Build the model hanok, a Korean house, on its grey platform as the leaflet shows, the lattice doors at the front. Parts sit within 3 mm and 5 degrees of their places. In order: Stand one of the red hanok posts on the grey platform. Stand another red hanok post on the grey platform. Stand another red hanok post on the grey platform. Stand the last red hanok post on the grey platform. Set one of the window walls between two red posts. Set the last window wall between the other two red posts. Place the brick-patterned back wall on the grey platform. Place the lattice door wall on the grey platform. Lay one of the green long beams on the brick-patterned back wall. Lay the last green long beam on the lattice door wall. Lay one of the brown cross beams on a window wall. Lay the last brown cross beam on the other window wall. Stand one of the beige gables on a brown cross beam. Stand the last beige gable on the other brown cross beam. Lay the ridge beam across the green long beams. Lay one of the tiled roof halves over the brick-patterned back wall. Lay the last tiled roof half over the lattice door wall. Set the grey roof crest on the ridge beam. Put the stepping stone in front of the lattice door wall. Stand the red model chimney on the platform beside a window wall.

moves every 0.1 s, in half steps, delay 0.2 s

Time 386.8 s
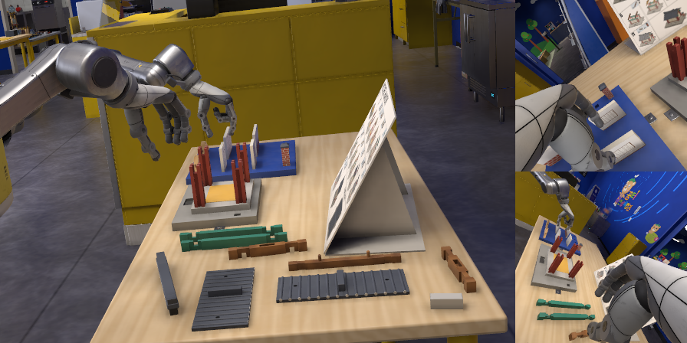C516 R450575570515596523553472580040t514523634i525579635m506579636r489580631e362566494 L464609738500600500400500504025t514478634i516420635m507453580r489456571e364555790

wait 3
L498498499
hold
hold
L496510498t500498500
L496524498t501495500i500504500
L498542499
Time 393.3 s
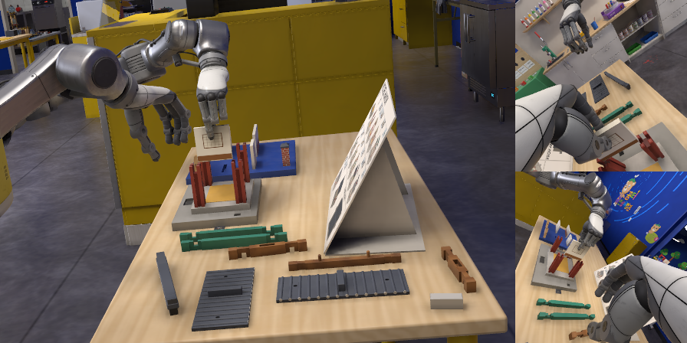C516 R450575570515596523553472580040t514523634i525579635m506579636r489580631e362565493 L466589646499600495499505600000t517459634i518442635m507451568r489454560e416557741

L499500502
L498506504
L498514504502500501500
L496526503
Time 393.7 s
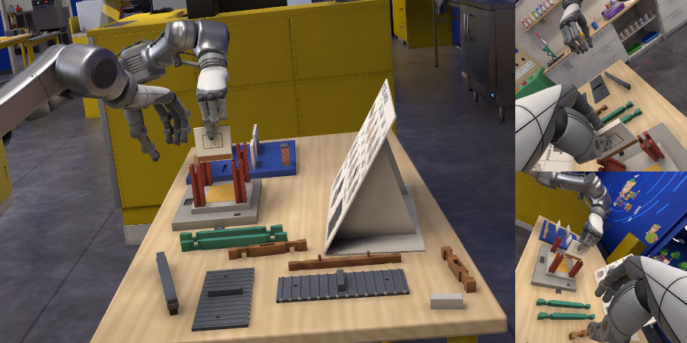C516 R450575570515596523553472580040t514523634i525579635m506579636r489580631e362565493 L466589646499600495499505600000t517459634i518442635m507451568r489454560e416557741

L497538501
L499550502
L499556502
L496560503
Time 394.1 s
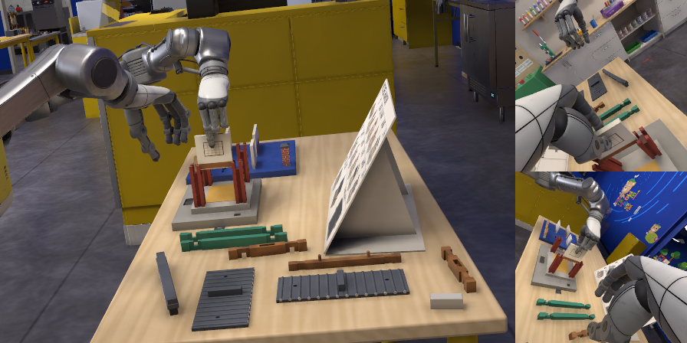C516 R450575570515596523553472580040t514523634i525579635m506579636r489580631e362565493 L466595646499600496499504600000t517459634i518442635m507451568r489454560e417560742

L496558503e501528503
L497552501
L497544501
L496532503
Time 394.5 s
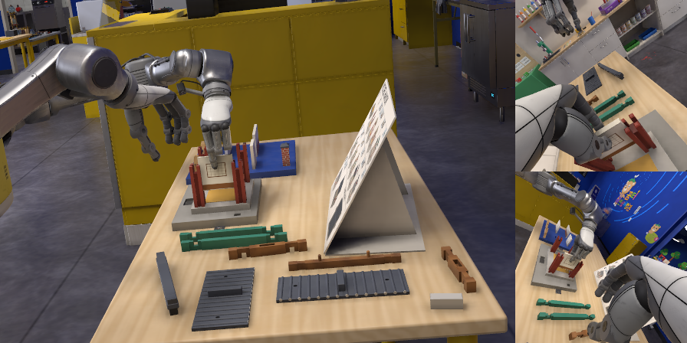C516 R450575570515596523553472580040t514523634i525579635m506579636r489580631e362565493 L466607646499600496499504600000t517459634i518442635m507451568r489454560e417566743

L498520504
hold
L497502501
hold
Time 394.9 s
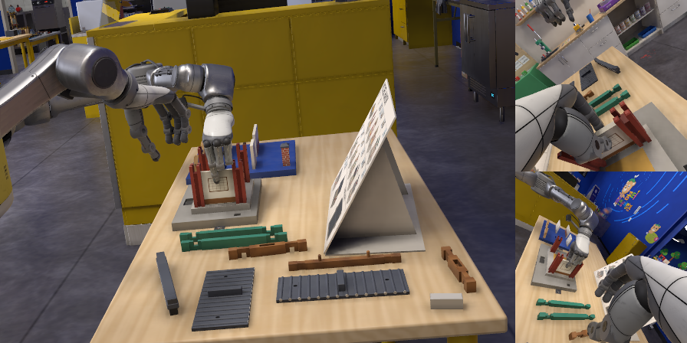C516 R450575570515596523553472580040t514523634i525579635m506579636r489580631e362565494 L466615646499600496499504600000t517459634i518442635m507451568r489454560e417570743

hold
L498504504t504478491i503521490
Lt501492498i501507498
Lt500501500i499500500
L497502501i499500500
Lt500501500i500500499
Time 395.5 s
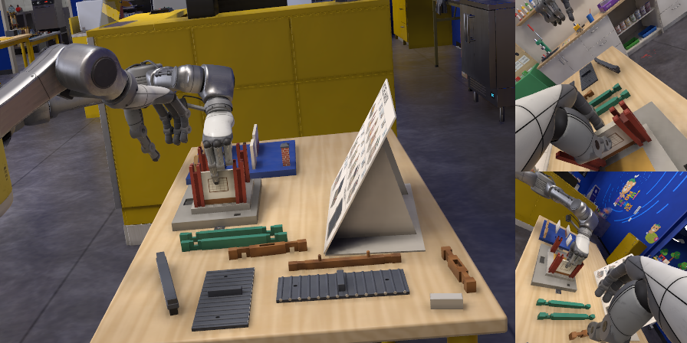C516 R450575570515596523553472580040t514523634i525579635m506579636r489580631e362565494 L466615646499600496499504600000t517459634i519441635m507451568r489454560e417570743

L499498502i500500499
L498496504t500502499i500497499
L496494503t499506500i499492500m500501503r500501503
L497494501t498511500i498487500m500501505r500502506
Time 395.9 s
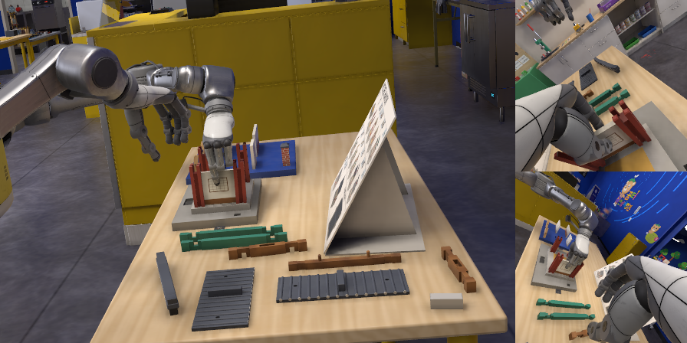C516 R450575570515596523553472580040t514523634i525579635m506579636r489580631e362566494 L466615646499600496499504600000t517462634i518440635m507451568r489454560e417571743

L499490502t498511500i498488500m500501508r500503507
L499474502t499507500i499492500m500501507r500502507
L498456504m500499504
L501440521500492500500m500500502r500500503
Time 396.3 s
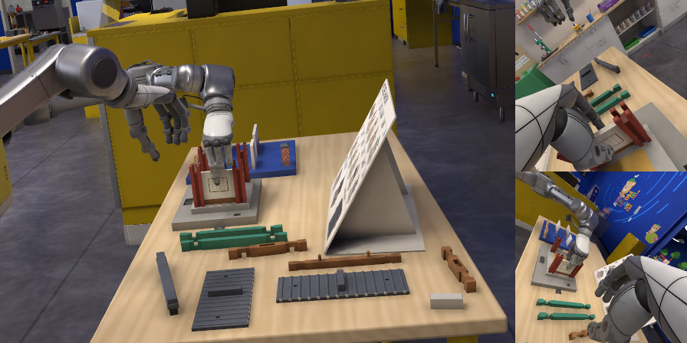C516 R450575570515596523553472580040t514523634i525579635m506579636r489580631e362565494 L466614646499600496499504600015t515471634i517428635m507453573r489456566e417570743

L505432539500482500500m500500502e484458526
L510450559500472500500m500500502
L513474574502466501500m500500502
L514490582502462501500m500500502
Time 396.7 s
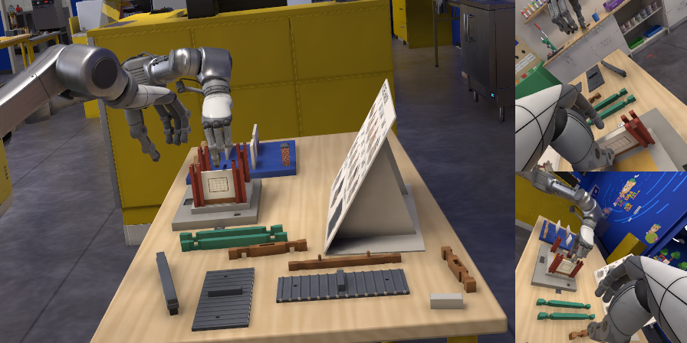C516 R450575570515596523553472580040t514523634i525579635m506579636r489580631e362565494 L467603650499600496493504600020t515474634i517424635m507453577r489457571e415564746

L515492580502462501500
L515492580502462501500
L515492580502462501500e461482545
L514492582502462501500
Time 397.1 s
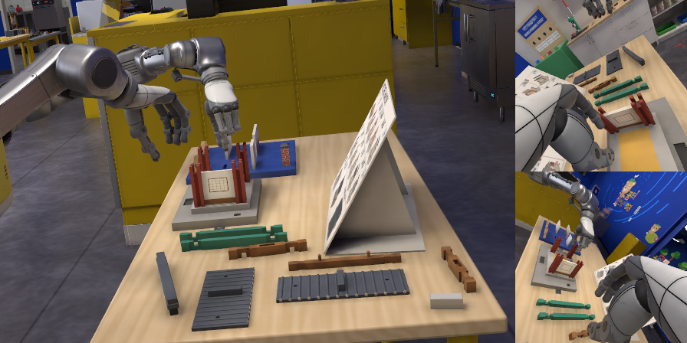C516 R450575570515596523553472580040t514523634i525579635m506579636r489580631e362565493 L470599666499600497466503594019t515474634i517424635m507453580r489457571e407560758

L514492582502462501500
L515496580502462501500
L515498580500462500500
L515502580500462500500
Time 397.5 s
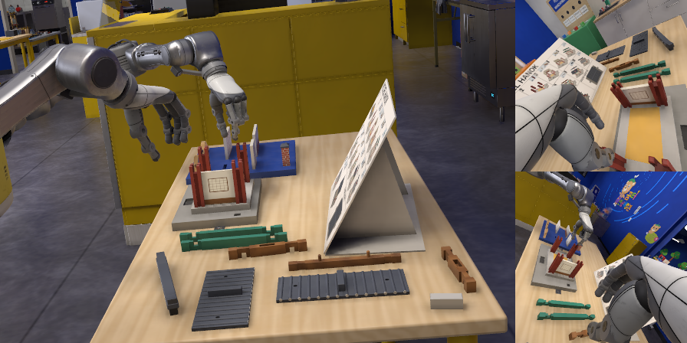C516 R450575570515596523553472580040t514523634i525579635m506579636r489580631e362565493 L474598683499600498441501581019t515474634i517424635m507453580r489457571e398556768

L513506579502462501500
L513508579503462499500e473496522
L515510580503462499500e474494520
L515510580503462499500
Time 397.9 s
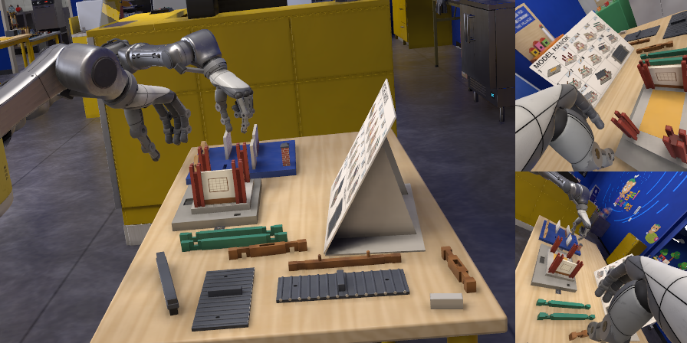C516 R450575570515596523553472580040t514523634i525579635m506579636r489580631e362565493 L477599700499600498421501561019t515474634i517424635m507453580r489457571e391556774

L515510580503462499500
L513512579502462501500
L513512579502462501500
L514516577503462499500
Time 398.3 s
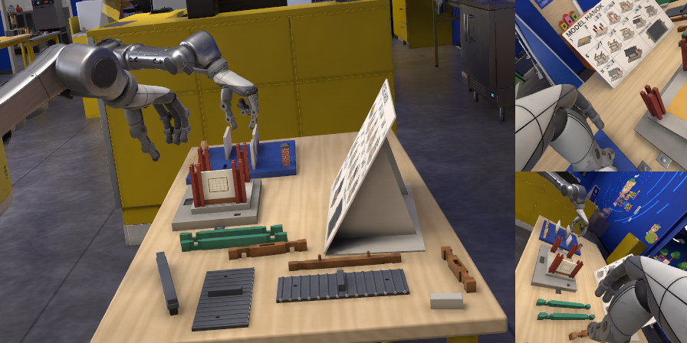C516 R450575570515596523553472580040t514523634i525579635m506579636r489580631e362565493 L481601717500600499407500536019t515474634i517424635m507453580r489457571e385555779

L513522570503466499500
L507528547503478499500
L502530522501490498500
L499522506
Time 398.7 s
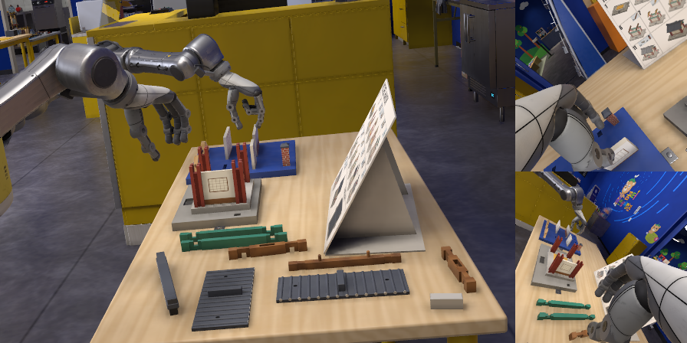C516 R450575570515596523553472580040t514523634i525579635m506579636r489580631e362565493 L484605734499600499400499509019t515474634i517424635m507453580r489457571e382557781

hold
hold
hold
L498508499t500498500i499502500
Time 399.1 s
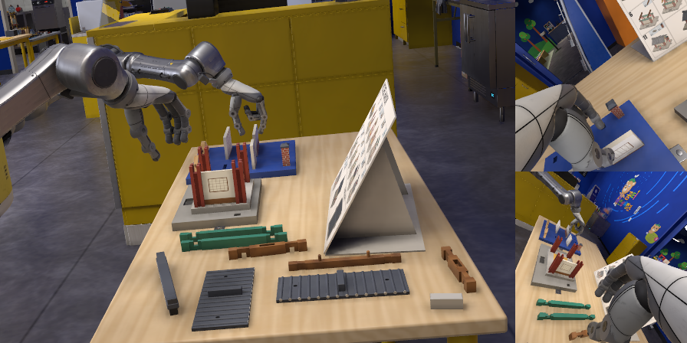C516 R450575570515596523553472580040t514523634i525579635m506579636r489580631e362565493 L485610736500600500400500505019t515474634i517424635m507453580r489457571e381559782

L498522499t501496500i500503500e506506497
L498540499i500504500e505514498
L497550501t500497500i500504500e504522500
L497546501t501497500i500504500
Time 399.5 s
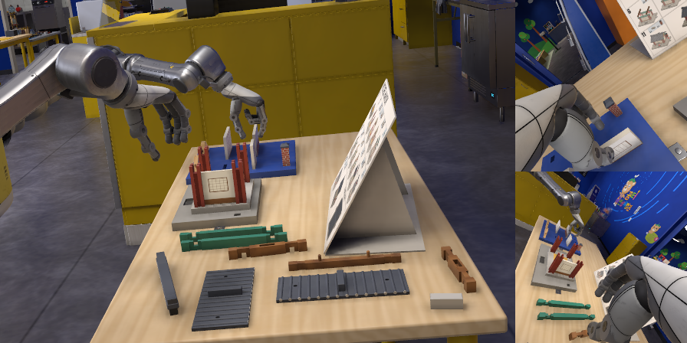C516 R450575570515596523553472580040t514523634i525579635m506579636r489580631e362565493 L485613736500600500400500505016t515472634i516426635m507453580r489457571e381560782

L497530501i500504500
L498514499500498500500t500497500i500504500
Li500504500
L498498499500500500500t500497500i500504500
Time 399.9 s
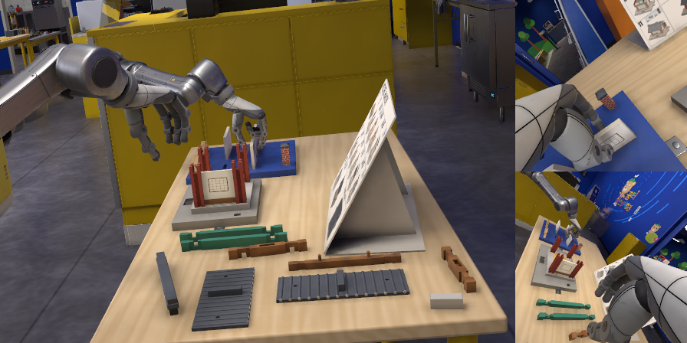C516 R450575570515596523553472580040t514523634i525579635m506579636r489580631e362565494 L485622737499600500400499505010t515468634i517430635m507453580r489457571e382563782

Lt500497500i500504500
Li500504500
Lt500497500i500504500
Lt500497500i500505500
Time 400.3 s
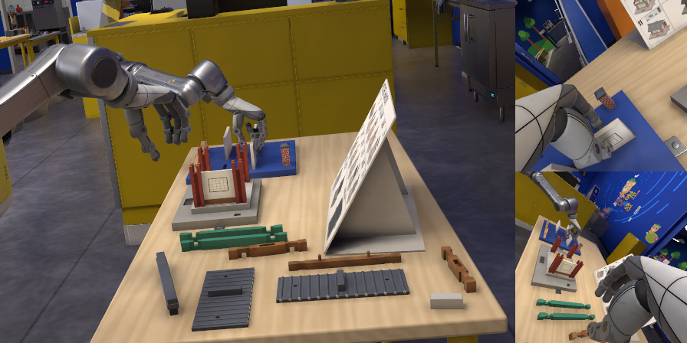C516 R450575570515596523553472580040t514523634i525579635m506579636r489580631e362565494 L485622736499600500400499504005t516465634i517435635m507453580r489457571e382564782

Lt501497500i501505500
L499490502t501497500i501505500
L499480502t500499500
L497470501t501490497i502511496m500500499r500500499
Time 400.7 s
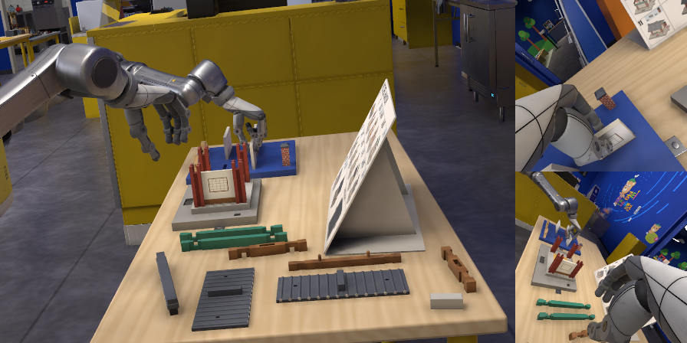C516 R450575570515596523553472580040t514523634i525579635m506579636r489580631e362565494 L485622736499600500400499504000t516462634i517440636m507453580r489457571e382564782

L496464498t502479492i504521490m500500496r500500497
L498466499t503470486i505528484
L497474501t503471487m500500497r500500497
L499484502t503471487m500500497r500500497
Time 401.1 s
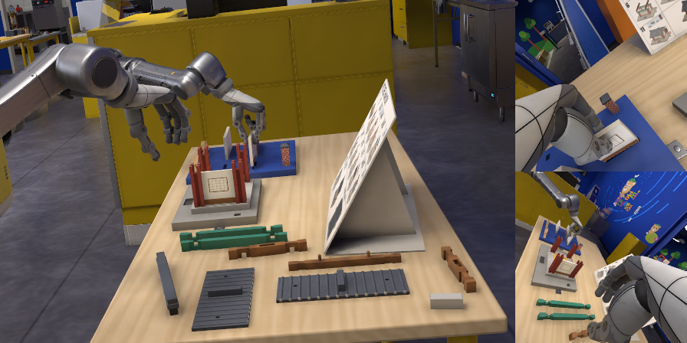C516 R450575570515596523553472580040t514523634i525579635m506579636r489580631e362565494 L485615736500600500400500504000t517461634i518443635m507453578r489457569e382562782

Lt503472488i505528486m500500497r500500497
Lt503472488m500500497r500499497
Lt503472487m500500497r500499497
L496496498t503472488i505529485m500500497r500499497
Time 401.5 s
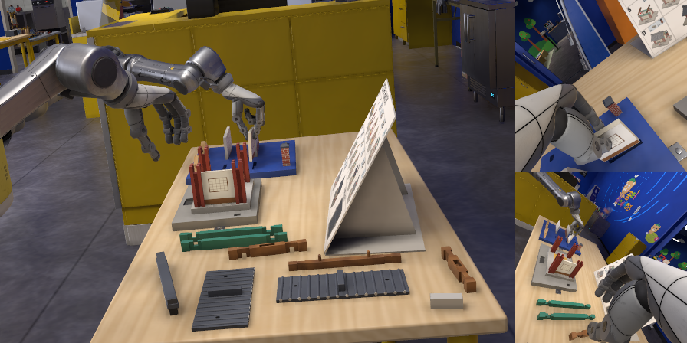C516 R450575570515596523553472580040t514523634i525579635m506579636r489580631e362565494 L485613736499600500400499504000t517460633i518442635m507453574r489457565e382560782

L496488495500504500500t503472488m500500497r500499497
L494478490500510500500t503472488m500500497
L491472477498520499500t503472488m500499498r500499499
L486472466498530499500t503472488m500499498r500498499
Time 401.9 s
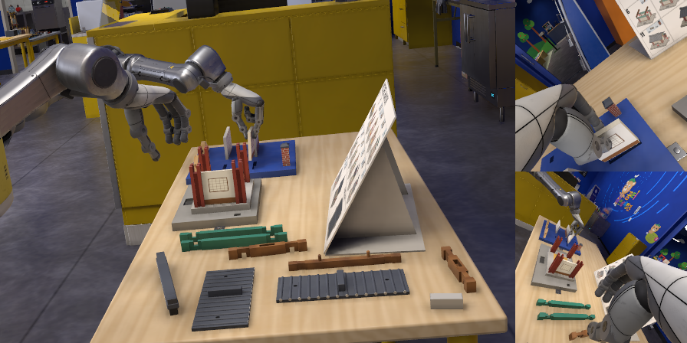C516 R450575570515596523553472580040t514523634i525579635m506579636r489580631e362565494 L485612736499600500400499506000t517460633i518442635m507453570r489455561e382560782

L485472460498534499500t503472488
L483472459498536499500t503472488
L484470458498536499500t503472488e505486494
L484472458498536499500t503472488e509484491
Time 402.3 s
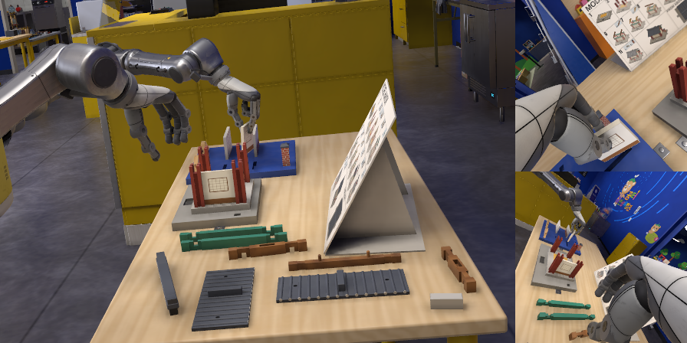C516 R450575570515596523553472580040t514523634i525579635m506579636r489580631e362565494 L482606728500600499404500528000t517460634i518442635m507452568r489453560e381558782

L484472458498538499500t503472488
L483472459497538501500t503472488
L483470459497536501500t503472487
L484470458498536499500t503472487
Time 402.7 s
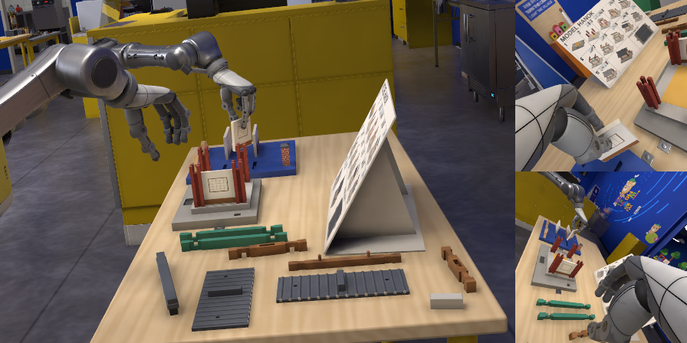C516 R450575570515596523553472580040t514523634i525579635m506579636r489580631e362565493 L479601719500600499415501553000t517460634i518442635m507452568r489453560e382555781

L484472458498536499500t503472488
L484472458498536499500t503472488
L483472459498536499500t503472488
L484472458498538499500t503472487
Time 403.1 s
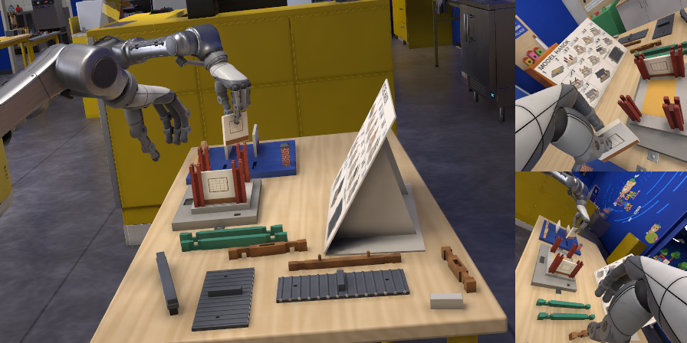C516 R450575570515596523553472580040t514523634i525579635m506579636r489580631e362565493 L476595710501600497433502574000t517460634i518442635m507452568r489453560e385554778

L484472458498536499500t503472487
L486472459498536499500t503472488
L485472460498536499500t503472488
L483472459498536499500t503472488e532494469
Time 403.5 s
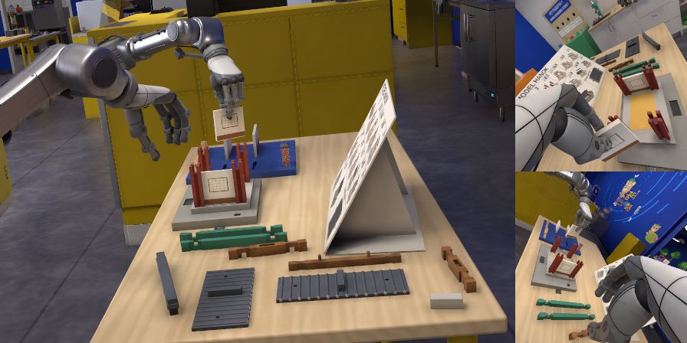C516 R450575570515596523553472580040t514523634i525579635m506579636r489580631e362565493 L473589701501600496455504589000t517460634i518442635m507452568r489453560e390554775

L484474458498536499500t504472487
L483480459499536497500t504472487
L485496463501534498500t504472487
L485512468500530500500t504472488
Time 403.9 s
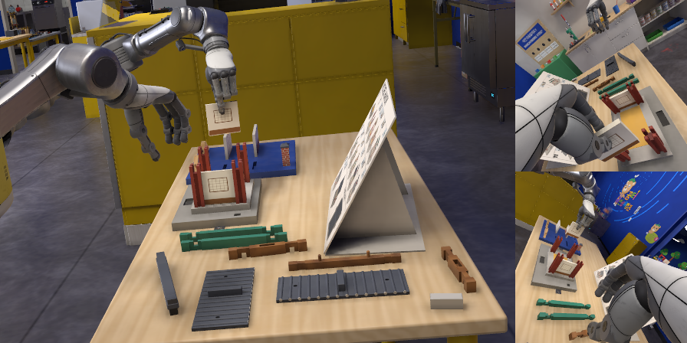C516 R450575570515596523553472580040t514523634i525579635m506579636r489580631e362565494 L469584692501600495481505598000t517460634i518442635m507452568r489453560e396553769

L491524482500518500500t504473488
L496530495t504473488
L497520501t504472488
Lt504472488
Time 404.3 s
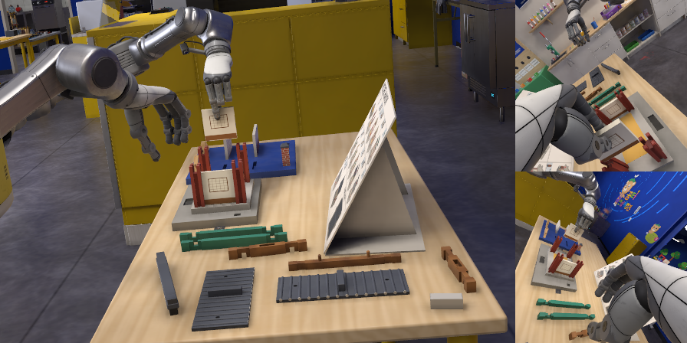C516 R450575570515596523553472580040t514523634i525579635m506579636r489580631e362565494 L468587686501600495499505600000t517459634i518442635m507452568r489453560e401556764

Lt504472488
Lt504472487
Lt504472487
L497502501497500501500t504472487
L497508501t504472488
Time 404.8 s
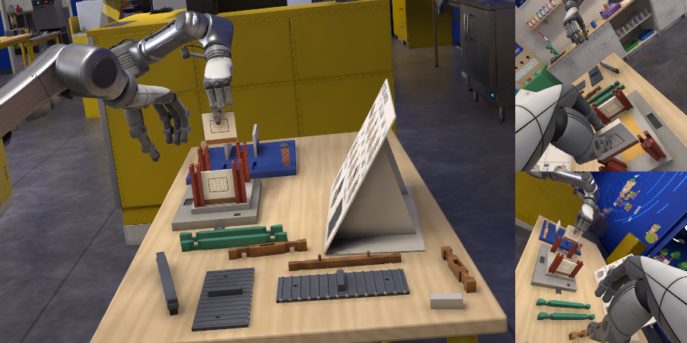C516 R450575570515596523553472580040t514523634i525579635m506579636r489580631e362565493 L467589686501600495498505600000t517459634i518442635m507452568r489453560e401557764

L499520502497500501500t504473488
L499530502t504473488
L497544501t504472488e501518503
L497558501t504472488e497522505
